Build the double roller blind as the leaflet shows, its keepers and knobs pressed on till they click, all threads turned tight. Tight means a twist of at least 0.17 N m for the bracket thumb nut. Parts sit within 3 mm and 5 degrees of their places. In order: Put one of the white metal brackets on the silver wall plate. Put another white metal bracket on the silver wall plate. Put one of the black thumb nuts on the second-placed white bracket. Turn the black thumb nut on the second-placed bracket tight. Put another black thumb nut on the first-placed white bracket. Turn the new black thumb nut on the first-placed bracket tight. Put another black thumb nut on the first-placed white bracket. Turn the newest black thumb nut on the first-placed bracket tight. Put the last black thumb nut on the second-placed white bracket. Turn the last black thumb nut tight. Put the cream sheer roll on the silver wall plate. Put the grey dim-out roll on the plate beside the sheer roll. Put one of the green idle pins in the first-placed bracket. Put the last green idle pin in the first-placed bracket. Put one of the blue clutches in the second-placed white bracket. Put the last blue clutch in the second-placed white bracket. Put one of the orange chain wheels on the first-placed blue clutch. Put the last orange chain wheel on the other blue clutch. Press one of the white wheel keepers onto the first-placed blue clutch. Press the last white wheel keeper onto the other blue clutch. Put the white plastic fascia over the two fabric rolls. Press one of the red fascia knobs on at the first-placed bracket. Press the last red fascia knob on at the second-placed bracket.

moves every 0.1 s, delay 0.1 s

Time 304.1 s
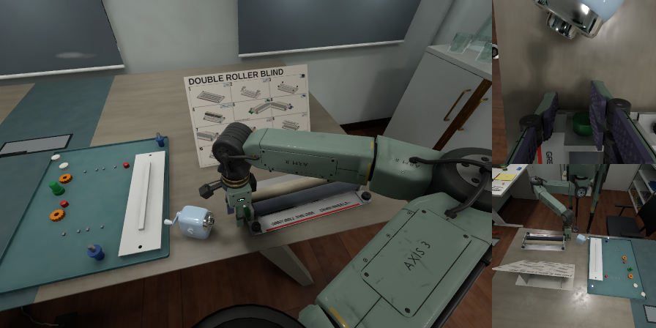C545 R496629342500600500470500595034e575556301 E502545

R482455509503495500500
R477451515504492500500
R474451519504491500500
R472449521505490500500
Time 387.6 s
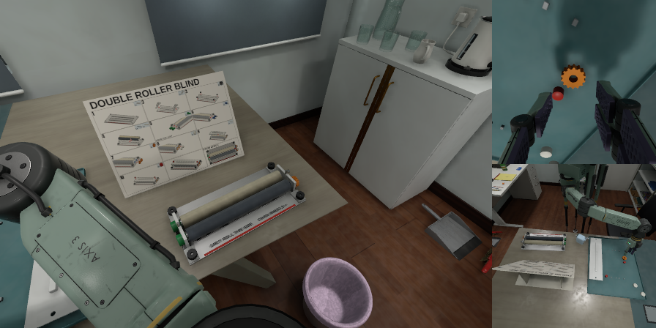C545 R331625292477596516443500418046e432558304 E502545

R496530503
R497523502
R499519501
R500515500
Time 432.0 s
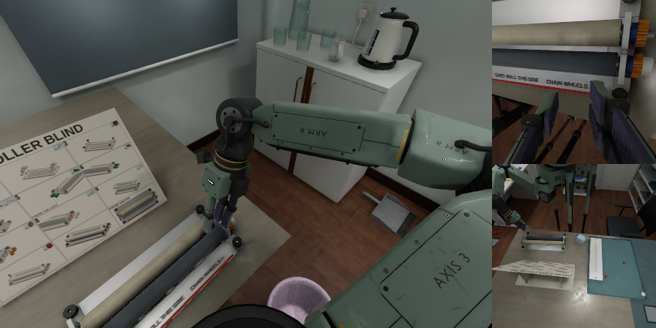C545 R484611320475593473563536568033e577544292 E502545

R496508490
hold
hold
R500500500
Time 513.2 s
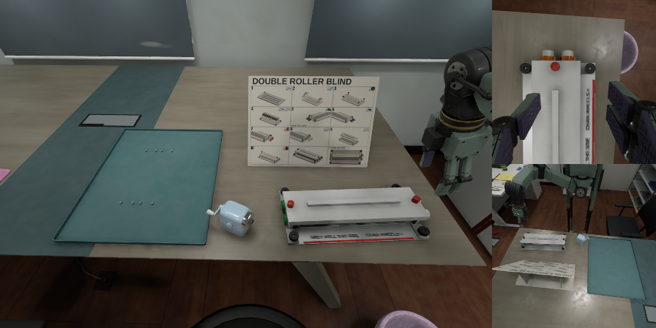C545 R609593342528596501504500400069e588543252 E502545

done
